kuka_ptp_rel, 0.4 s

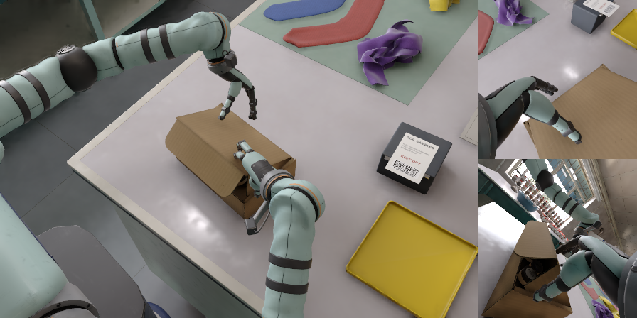R joints 35 32 -11 109 104 -82 -10, 484 -88 131, 15 45 -88, 27 84 47, 81, tips 13 -10 103, 17 79 106, 4 90 105. L joints 79 29 -50 56 115 -99 73, 587 44 114, -57 -37 -73, -82 16 56, 81, tips 13 10 103, 18 -87 105, 4 -90 105. Torso joints 248. Base. Camera 140 -480 924, 37 44 -82, 71 -70 -6

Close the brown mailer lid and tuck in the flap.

R: GRIP(80.0)
R: SET_index({index_x 0.1, index_y -0.5, index_z 0.5})
L: PTP_REL {A1 -0.19, A2 0.35, A3 -0.03, A4 0.83, A5 0.07, A6 -0.04, A7 0.46}
